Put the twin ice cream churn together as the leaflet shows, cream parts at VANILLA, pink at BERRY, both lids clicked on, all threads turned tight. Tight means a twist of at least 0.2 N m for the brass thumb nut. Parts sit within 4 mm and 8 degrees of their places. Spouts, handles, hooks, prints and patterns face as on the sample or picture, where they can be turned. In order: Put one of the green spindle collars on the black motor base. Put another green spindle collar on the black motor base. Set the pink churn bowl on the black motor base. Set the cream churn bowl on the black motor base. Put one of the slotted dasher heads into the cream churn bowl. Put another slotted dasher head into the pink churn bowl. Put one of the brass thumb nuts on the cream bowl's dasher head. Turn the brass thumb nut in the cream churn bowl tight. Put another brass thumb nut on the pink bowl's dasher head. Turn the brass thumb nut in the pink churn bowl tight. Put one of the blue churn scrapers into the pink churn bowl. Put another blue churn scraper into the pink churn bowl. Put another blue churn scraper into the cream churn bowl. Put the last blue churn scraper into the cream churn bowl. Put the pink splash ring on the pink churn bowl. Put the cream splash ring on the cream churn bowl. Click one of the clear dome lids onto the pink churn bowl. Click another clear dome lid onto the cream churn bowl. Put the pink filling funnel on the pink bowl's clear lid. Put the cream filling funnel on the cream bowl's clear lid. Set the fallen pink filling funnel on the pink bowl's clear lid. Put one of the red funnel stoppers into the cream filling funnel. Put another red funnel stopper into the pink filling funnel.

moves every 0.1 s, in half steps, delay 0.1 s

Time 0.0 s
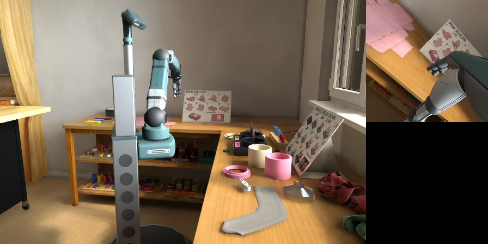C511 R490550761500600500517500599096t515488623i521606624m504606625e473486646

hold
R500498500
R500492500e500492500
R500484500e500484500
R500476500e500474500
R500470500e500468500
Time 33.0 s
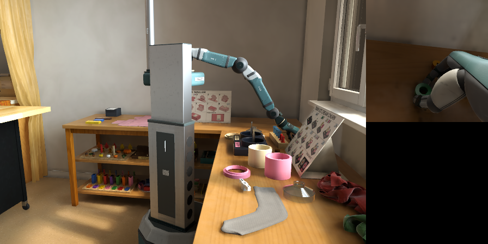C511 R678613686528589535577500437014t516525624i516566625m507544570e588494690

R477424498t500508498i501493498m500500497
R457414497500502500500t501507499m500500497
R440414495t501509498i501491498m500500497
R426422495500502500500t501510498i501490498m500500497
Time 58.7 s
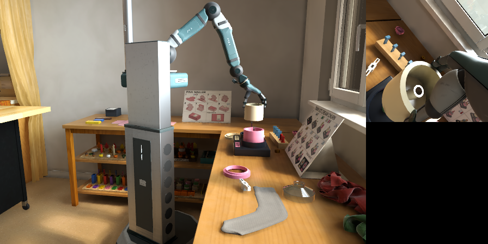C511 R607557672500600500600500504096t514488623i522609622m504608625e542424666

hold
hold
R492512500499498501500
R484528499499496501500
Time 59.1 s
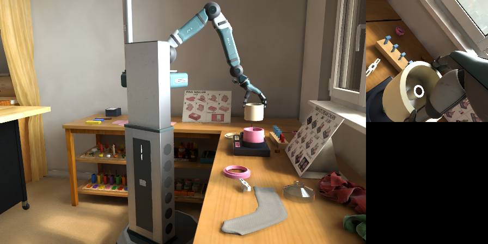C511 R606558672499600500600501504096t514488623i521609622m504608625e542424666

R486532501499498501500t499516502
R494528500
R499536501
R500548500
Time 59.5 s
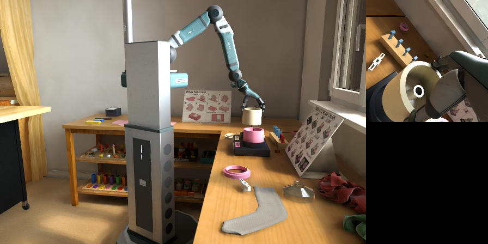C511 R605565672499600499600501505096t515488623i521609622m504608625e546429666

R500556500
R500556500
R499558499
R499556499t497515502
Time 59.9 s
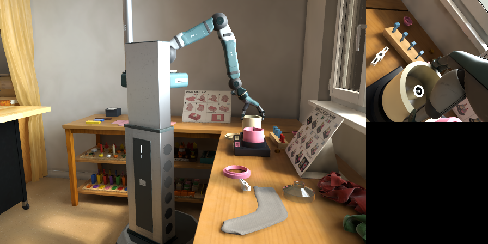C511 R605578672499600499600501505096t515488623i521609622m504608625e553440666

R500544500
R500530500
R497514500
hold
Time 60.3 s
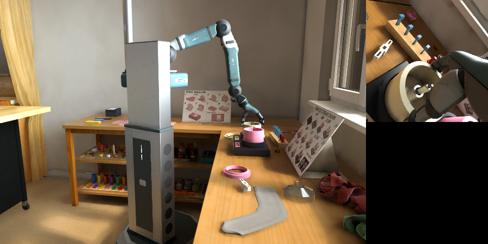C511 R605586672499600499600501505096t515488623i521609622m504608625e557447666

hold
R500498500
R500502500t498512502i499483505m501487502
Rt499504501i500495502m500496501
Rt500499500i500501499m500501499
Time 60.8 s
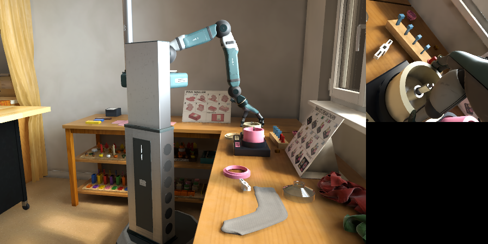C511 R604586672499600499600501505096t515487622i522610622m504608626e557447666

Rt500497499i500502498m500503498
Rt500497499i500504497m500505497
R500500500t500489494i500518486m500516488
Rt502484489m500512491
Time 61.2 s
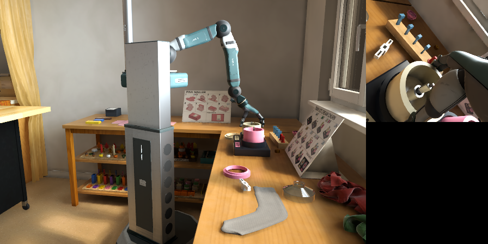C511 R604586672499600499600501505096t515481620i522616617m504614621e557447666

Rt501489492i500510493m500508494
Rt498497496i499498502m500501499
Rt499502501i499494506
hold
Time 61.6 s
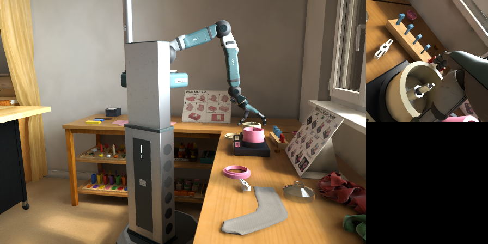C511 R604586672499600499600501505096t515471613i521623612m504622615e557447666

Ri500498502
hold
hold
R500496500
R500482500
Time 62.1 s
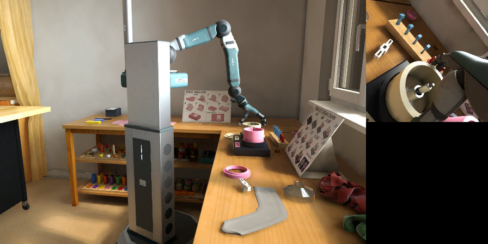C511 R604586672499600499600501505096t515472614i521621614m504622615e557447666

R500468500
R500464500
R500466500
R500480500
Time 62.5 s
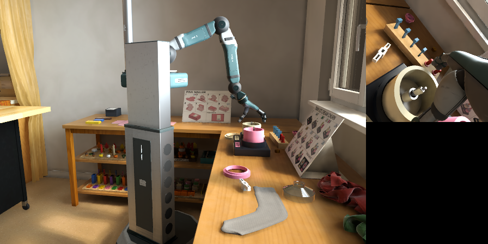C511 R604579672499600499600501505096t515472614i521621614m504622615e554441666

R500494500
hold
hold
R514490515503500503500t500506504i500488508m500488508
R527482533504502504500t500511506
